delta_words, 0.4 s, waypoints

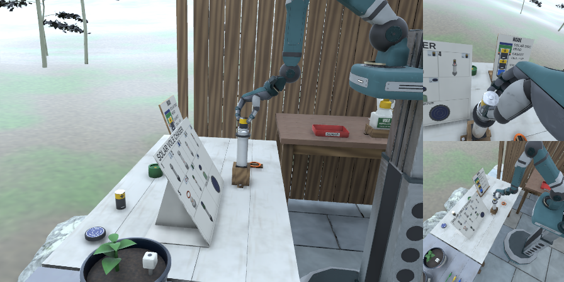R 127 300 1182, -31 89 -33, -75 -2 66, 26, tips 15 26 123, 21 66 125, 4 67 125. Base. Camera 561, 0 31 95, 100 -1 0

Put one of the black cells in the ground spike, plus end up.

R right 1 down 11 tipaway 0 close 15t501515496i499489497m500494498 B500500500
